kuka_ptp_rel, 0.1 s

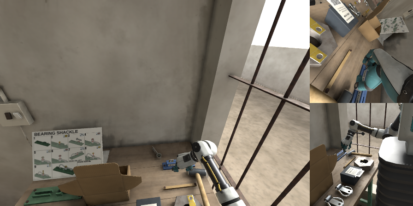R joints 16 26 91 59 -89 -78, 471 -301 107, 19 -6 -98, 19 98 -2, 25, tips 16 19 106, 17 75 107, 6 43 74, -10 40 66, -21 39 60. Torso joints 458. Base. Camera 78 -30 789, 85 -24 -47, -27 -96 0

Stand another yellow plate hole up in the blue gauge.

PTP_REL {A1 -2.69, A2 1.71, A3 2.09, A4 2.31, A5 -0.39, A6 2.20}
GRIP(25.3)
